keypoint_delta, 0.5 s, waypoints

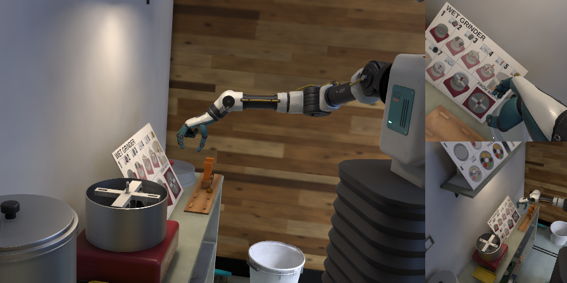R -43 486 1653, -13 99 -5, -99 -13 0, 46, tips 15 16 124, 23 77 125, 6 77 125, -10 40 66, -21 39 60. Base. Camera 692, 2 27 96, 100 -8 0

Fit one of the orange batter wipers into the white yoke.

R569536593526494504535511521t500500500i500499500m500500500r500500500l500500500 B500500500
